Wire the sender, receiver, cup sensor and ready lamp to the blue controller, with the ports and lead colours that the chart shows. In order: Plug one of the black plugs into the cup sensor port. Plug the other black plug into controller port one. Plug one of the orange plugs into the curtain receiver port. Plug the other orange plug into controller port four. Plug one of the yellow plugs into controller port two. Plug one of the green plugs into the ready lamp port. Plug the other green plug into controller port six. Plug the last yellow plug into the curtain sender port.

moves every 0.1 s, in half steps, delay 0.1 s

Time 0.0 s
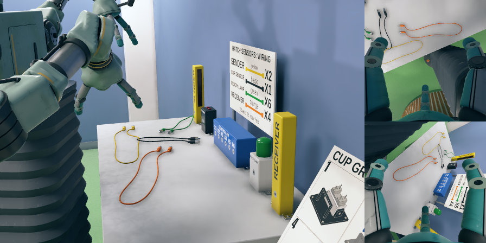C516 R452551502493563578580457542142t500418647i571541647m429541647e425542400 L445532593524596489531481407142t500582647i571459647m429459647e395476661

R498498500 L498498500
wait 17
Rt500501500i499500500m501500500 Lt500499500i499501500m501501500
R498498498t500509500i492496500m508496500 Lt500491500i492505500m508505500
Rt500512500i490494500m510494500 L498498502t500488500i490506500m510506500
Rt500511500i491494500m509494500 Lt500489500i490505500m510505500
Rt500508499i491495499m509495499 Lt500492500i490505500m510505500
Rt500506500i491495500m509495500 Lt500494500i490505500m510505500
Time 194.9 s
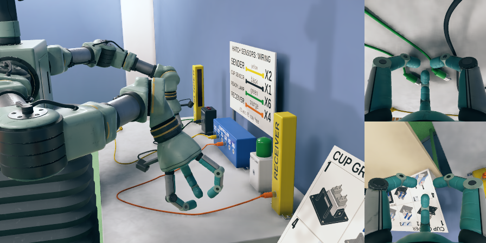C516 R506598448542590489571475566034t500475633i521512633m479512632e442547396 L483633676500600503569502428021t500518632i516491632m484490632e418545665

L497506490t500502502
L496506494500502500500
hold
Lt500503503
Lt500499503i497502501m503502500
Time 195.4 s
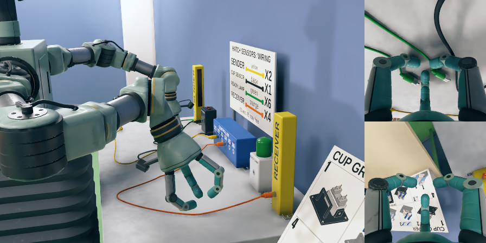C516 R506598448542590489571475566034t500475633i521512633m479512632e442547396 L483633675501600503568502427020t500517631i516491632m484490632e418545665

Lt500498502i496502500m504503500
Lt500498502i496502500
Lt500498502i495502500m504503500
Lt500498502i496502500m503502500
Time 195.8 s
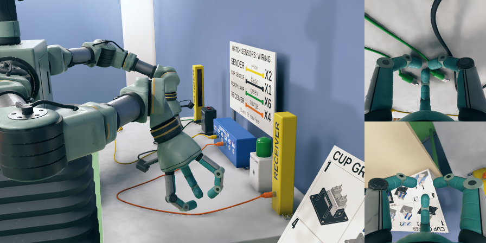C516 R506599448542590489571475566034t500475633i521512633m479512632e442547396 L483633674501600503568502427012t500514631i512493633m488493633e418546665

Lt500498502
Lt500499500i497502497m504502497
Lt500496498i492505494m508505494
L496502504t500494497i490506493m511506493
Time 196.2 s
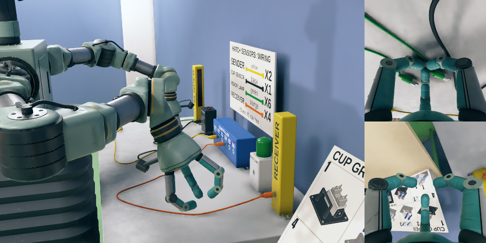C516 R506598448542590489571475566034t500475633i521512633m479512632e442547396 L483633674501600503568502427003t500511630i507496630m492496630e418546665

L496494502t500496498i493504495m507504495
L498486502t500498500i495502498m505502498
L498478502t500500501i497501499m503500499
L500470500i498500500m502500500
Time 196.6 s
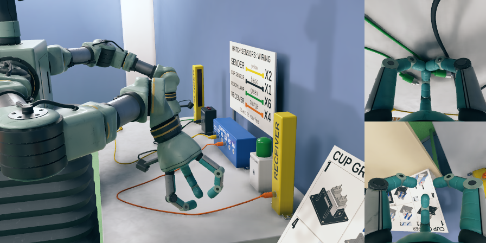C516 R506598448542590489571475566034t500475633i521512633m479512632e442547396 L482632675500600503568502427000t500509630i507497631m493497631e417545666

L498464500i499500500
L498460498t500502502i503498501m498497501
L498460498i503498501
L498466498m498498501
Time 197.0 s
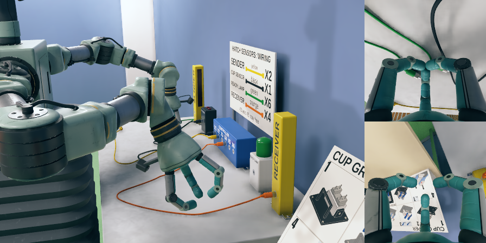C516 R506598448542590489571475566034t500475633i521512633m479512632e442547396 L482626675500600503568502427004t500511632i509495632m492495632e416542666

L498476500
hold
hold
hold
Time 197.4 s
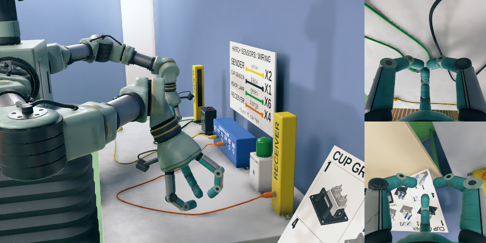C516 R506598448542590489571475566034t500475633i521512633m479512632e442547396 L483624675500600503568502427006t500511632i510494632m491495632e416541666

hold
hold
hold
hold
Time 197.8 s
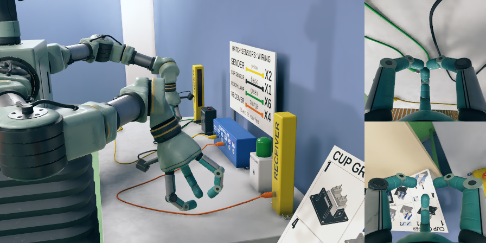C516 R506598448542590489571475566034t500475633i521512633m479512632e442547396 L483624675500600503568502427006t500511632i510494632m491495632e416541666

hold
hold
hold
hold
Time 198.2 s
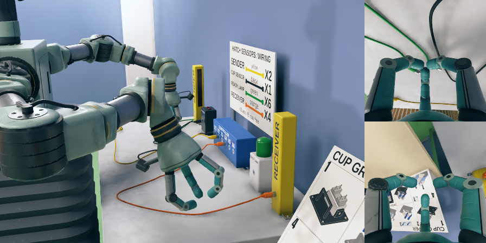C516 R506598448542590489571475566034t500475633i521512633m479512632e442547396 L483624675500600503568502427006t500511632i510494632m491495632e416541666

hold
hold
hold
hold
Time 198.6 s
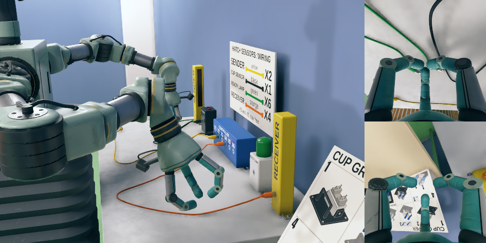C516 R506598448542590489571475566034t500475633i521512633m479512632e442547396 L483624675500600503568502427006t500511632i510494632m491495632e416541666

hold
hold
hold
hold
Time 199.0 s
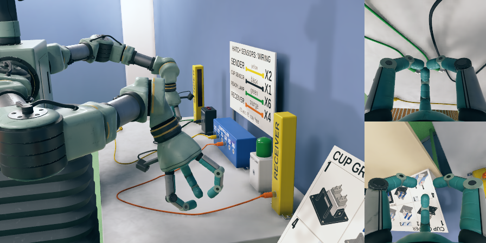C516 R506598448542590489571475566034t500475633i521512633m479512632e442547396 L483624675500600503568502427006t500511632i510494632m491495632e416541666

hold
hold
hold
hold
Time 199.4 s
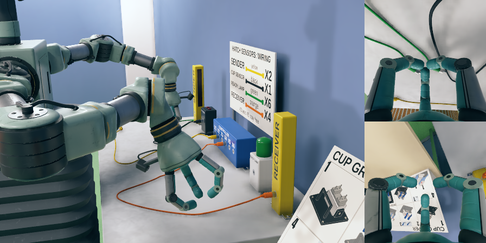C516 R506598448542590489571475566034t500475633i521512633m479512632e442547396 L483624675500600503568502427006t500511632i510494632m491495632e416541666

hold
hold
hold
hold
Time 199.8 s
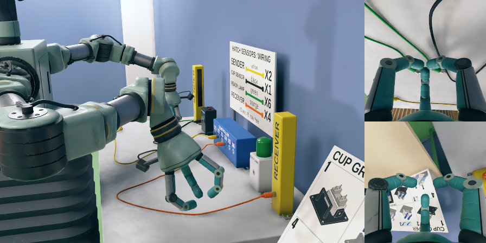C516 R506598448542590489571475566034t500475633i521512633m479512632e442547396 L483624675500600503568502427006t500511632i510494632m491495632e416541666

hold
hold
hold
hold
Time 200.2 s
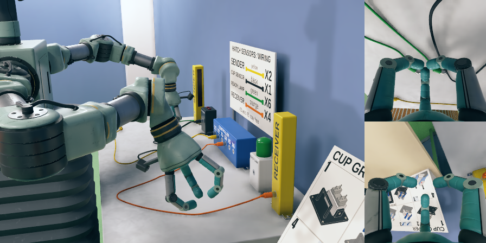C516 R506598448542590489571475566034t500475633i521512633m479512632e442547396 L483624675500600503568502427006t500511632i510494632m491495632e416541666

hold
hold
hold
hold
